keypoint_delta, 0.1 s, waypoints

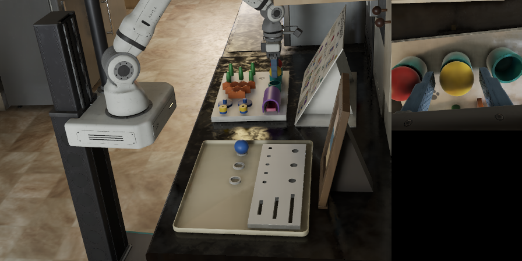R 189 865 1974, -1 100 -1, -18 -1 -98, 58. Base. Camera 939, -5 48 88, 99 11 0

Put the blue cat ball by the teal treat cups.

R500499498501500504500502504 B499500500
